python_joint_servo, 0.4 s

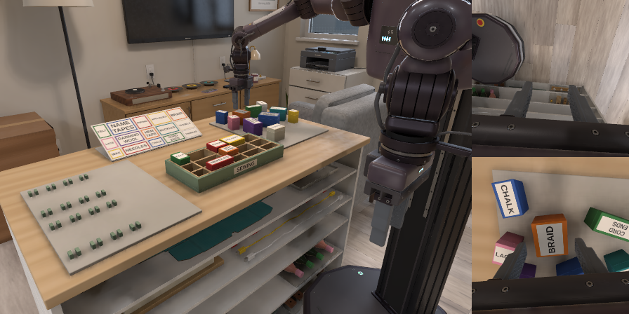R joints 54 96 -85 66 -62 15 -58, 261 -703 94, 0 0 -100, -85 -53 0, 69. L joints 105 69 -115 120 -77 -1 74, 389 297 168, 0 0 -100, 91 41 0, 51. Torso joints 770. Base. Camera 737 601 467, -30 -86 -41, -94 33 0
right.servo_j([0.934, 1.672, -1.477, 1.155, -1.090, 0.262, -1.004])
right.gripper.move(0.069)
left.servo_j([1.831, 1.207, -2.013, 2.091, -1.353, -0.015, 1.289])
left.gripper.move(0.051)
torso.move(0.770)
base.move(0.000, 0.000, 0.000)

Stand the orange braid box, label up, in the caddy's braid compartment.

right.servo_j([0.907, 1.646, -1.510, 1.139, -1.030, 0.278, -0.984])
left.servo_j([1.831, 1.205, -2.012, 2.091, -1.353, -0.015, 1.290])
